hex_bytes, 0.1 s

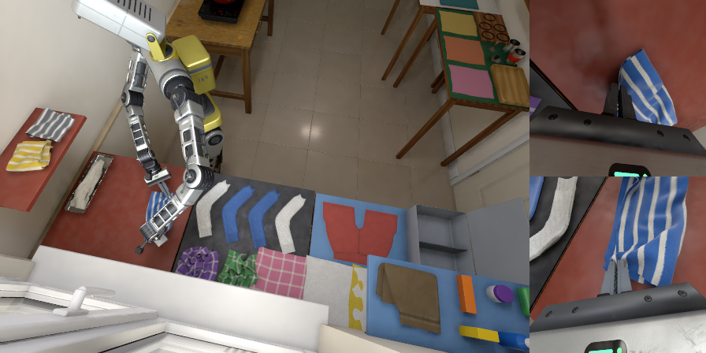R -455 1180 476, 33 73 -59, -90 6 -44, 3. L -453 1165 266, -21 97 13, -67 -24 70, 4. Base. Camera 1980, 2 90 44, 100 -2 0

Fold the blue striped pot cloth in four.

800800800800800800F577FB82A7BD803871892F40800800800
